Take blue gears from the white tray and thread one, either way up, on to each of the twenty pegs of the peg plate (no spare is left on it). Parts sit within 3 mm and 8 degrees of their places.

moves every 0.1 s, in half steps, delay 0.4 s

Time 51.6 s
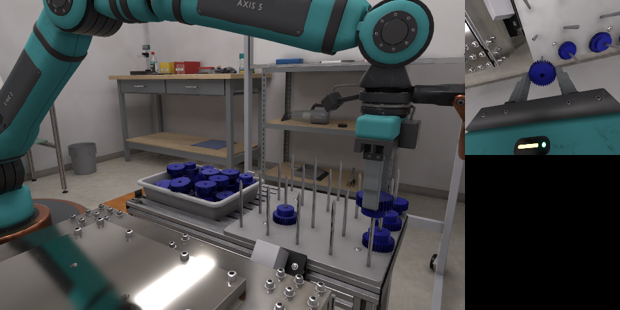C515 R554551359500600500559500580051

R498566504
R498546504500498500514
R498526504500498500508
hold
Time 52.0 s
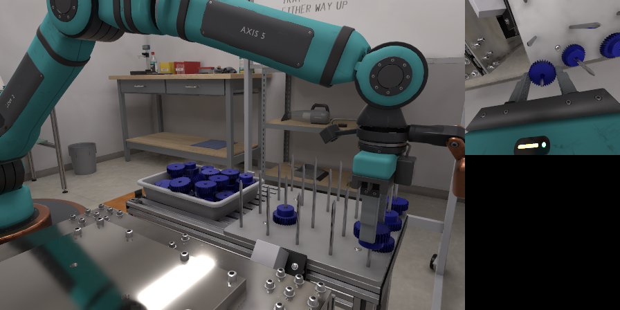C515 R554565359500600500559500580051

hold
hold
hold
hold
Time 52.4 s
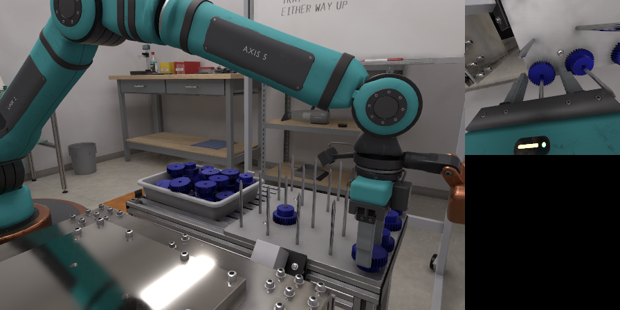C515 R554573360500600500559500581059

R500468500
R500438500
R498402501
R495384506
R484384526500502500500
R470398554500502500485
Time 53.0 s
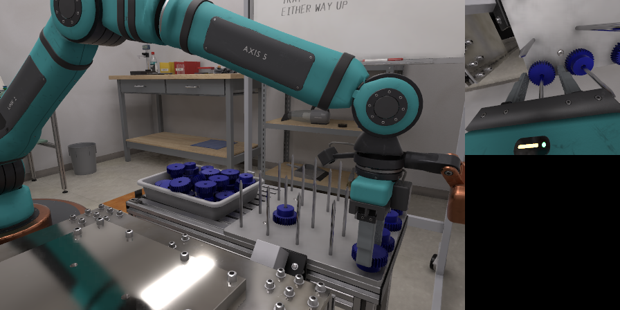C515 R554571360500600500559500581059

R454432583
R443460604501504502500
R436482615
R433492620501506502500
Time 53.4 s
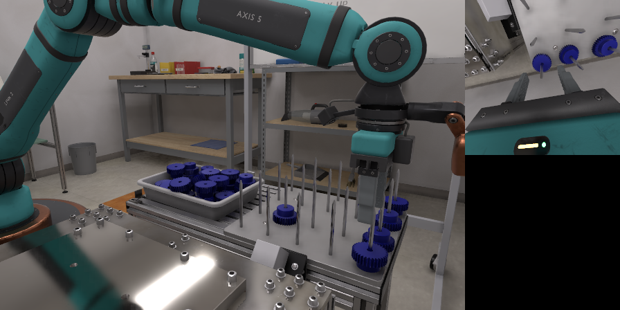C515 R553553362500600500559500581059

R431496621
R431496620501506502500
R432498620
R430498620501506502500
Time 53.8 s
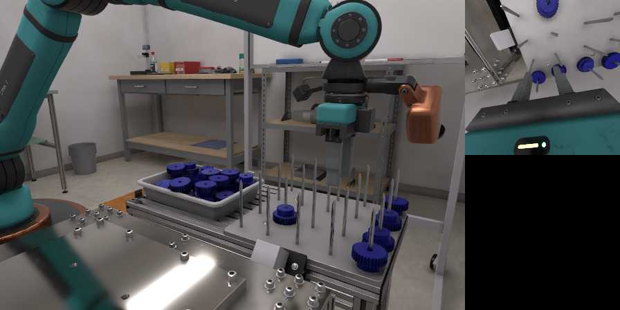C515 R544547378500600500561500580044

R431498621500504503500
R431496620501504504500
R432498621503504503500
R433500618501506502500
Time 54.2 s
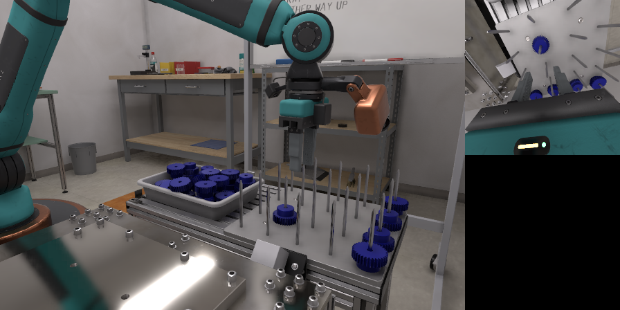C515 R533547398499600501563500578044

R434508616501506502500
R437518610
R446524592
R458524569501502501500
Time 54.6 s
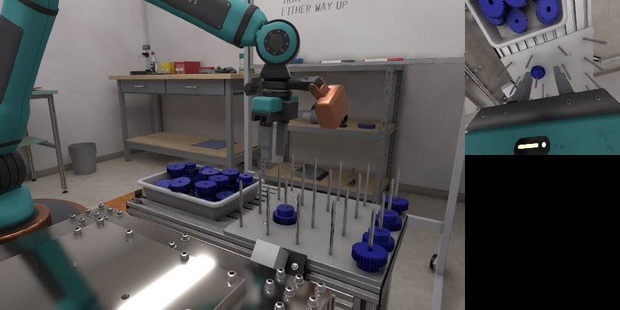C515 R522547418498600501565501576044

R474518540
hold
hold
hold
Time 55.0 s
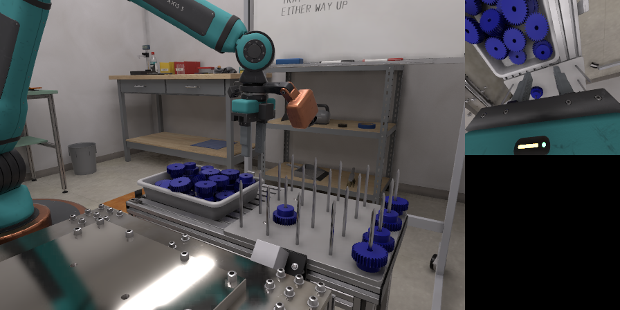C515 R512550435497600501567501575044

hold
hold
hold
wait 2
R499498499
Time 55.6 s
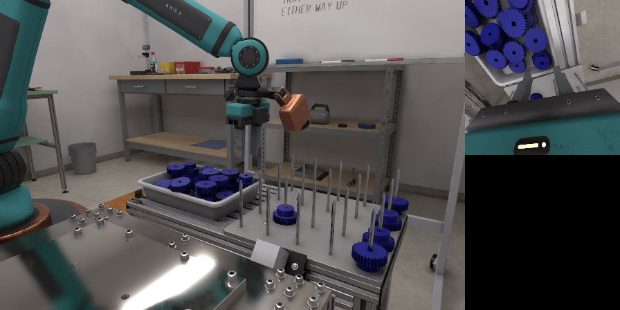C515 R510552439496600501567501574044

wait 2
R496524498
R494548500
R494564500
R496562501
R496552501
R497538500
R497522500
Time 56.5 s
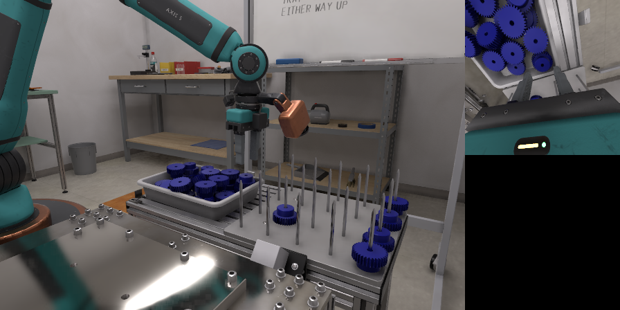C515 R510557438497600501567501574044

hold
hold
R497498500500500500482
hold
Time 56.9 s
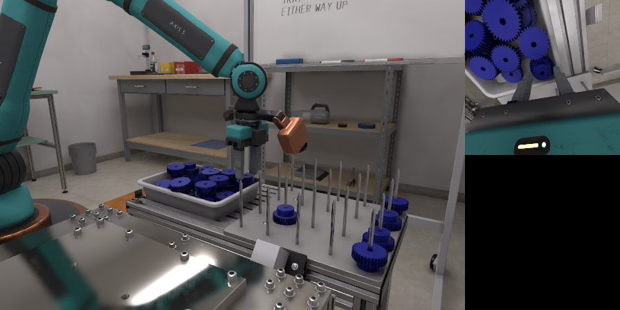C515 R509566439496600501567501574044

R500498500
R500498500
R500496500
R499480499
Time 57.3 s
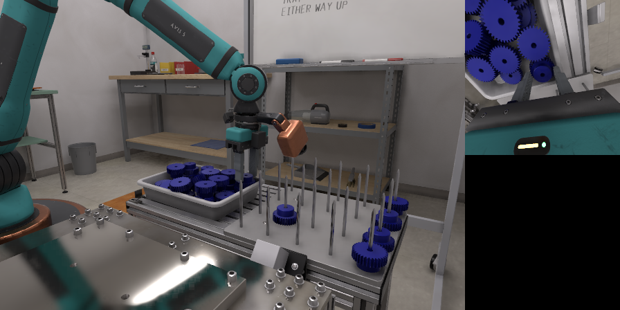C515 R509567439496600501567501574035

R499460499
R499434499
R500418500
R503414500500498500500
R504424499
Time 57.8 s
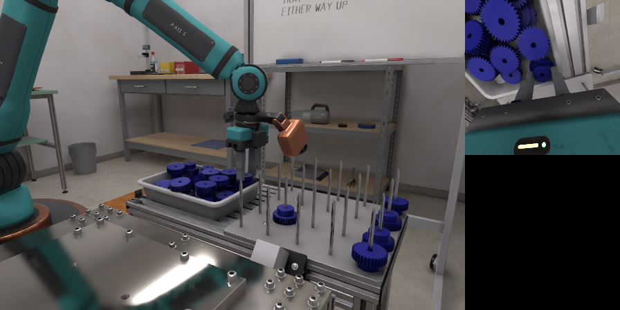C515 R509566439496600501567502574035

R504450499500498500500
R503472497
hold
hold
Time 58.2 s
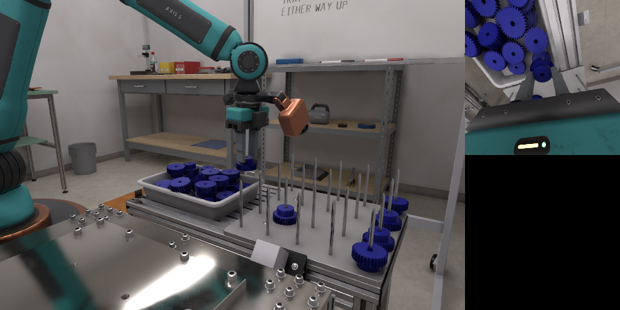C515 R510553439496600501567501574035

hold
R514474495500498497500
R537454487
R573454476500496497500
R604472465499496499500
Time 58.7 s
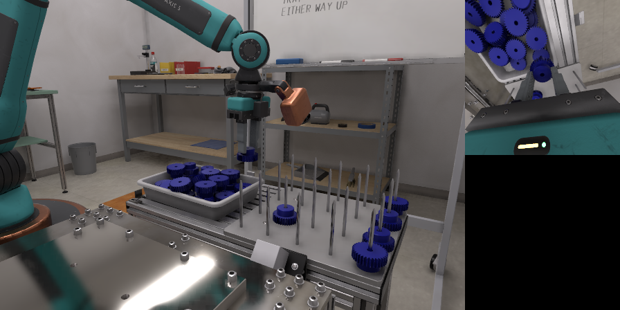C515 R510549438496600501566502575035

R625490460499494499500
R633498457499494499500
R634500456500494497500
R633500455
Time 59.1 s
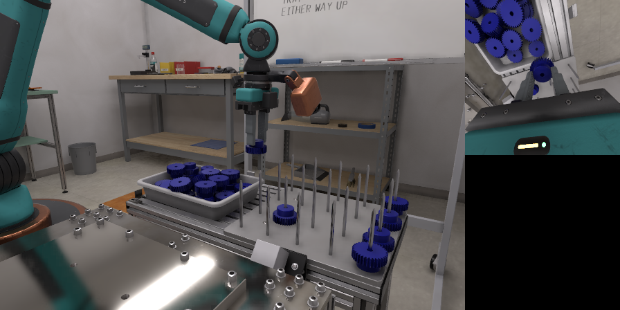C515 R518543436498600501565501576035

R635500456499496496500
R635500456499494496500
R634502456
R627502458499494498500
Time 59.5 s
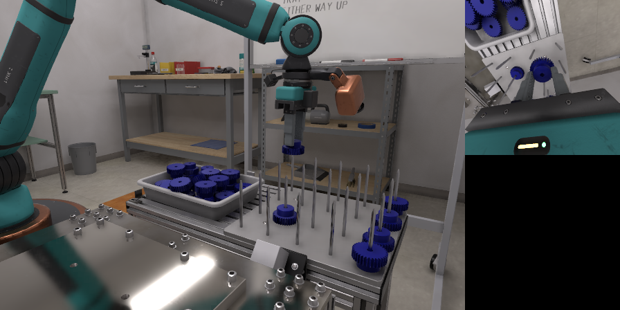C515 R540543429498600501563501578035

R609502464499496498500
R585500473
R550498483
R524496492
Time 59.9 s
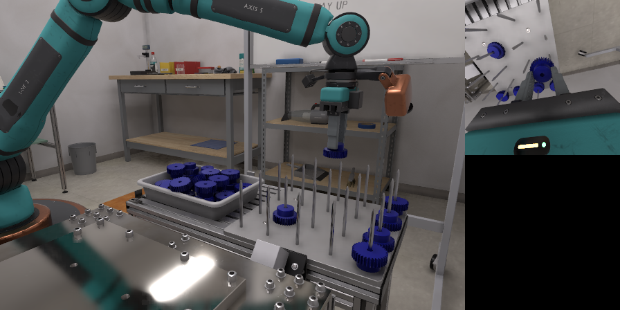C515 R562543422499600500560500580035

hold
hold
hold
hold
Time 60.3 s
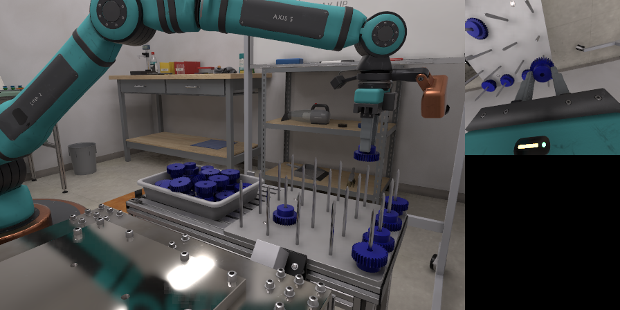C515 R576544417499600500559500581035

hold
R499506498
R499518498
R499526498
R500532500
R500538500
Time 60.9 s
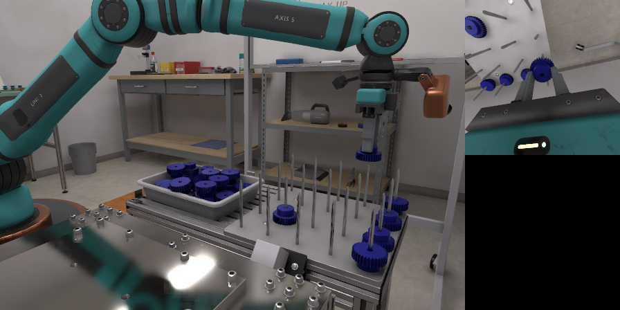C515 R576544417500600500559500581035

R500550500
R499568498
R497584500
R497590500
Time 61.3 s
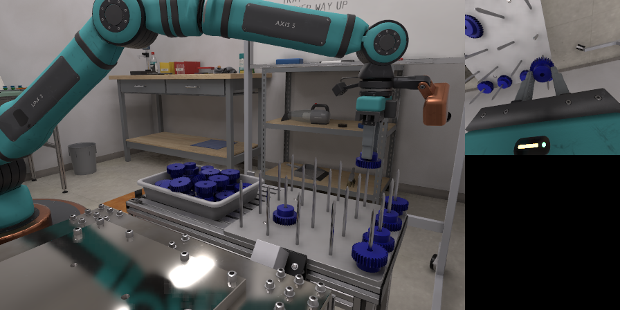C515 R577549417500600500559500581035

R497584500
R497564500
R497544500500500497514
R499524498500500497509
